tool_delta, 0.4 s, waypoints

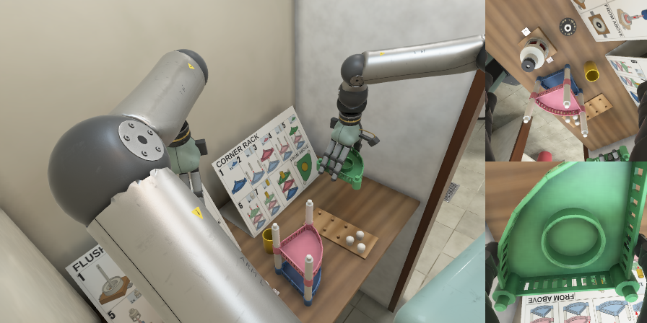R 238 674 761, 0 100 1, -74 0 -67, 112, tips 0 -67 145, 23 87 141, 0 63 148, -23 87 141. L -172 503 508, 0 100 -1, -10 1 100, 126, tips 0 76 145, 23 -74 147, 0 -74 147, -23 -74 147. Base. Camera 916, -8 64 76, 99 12 0

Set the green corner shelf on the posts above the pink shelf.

R531645462499500509485t500529503i500500500m500456499r500500500 L500500500 B500500500
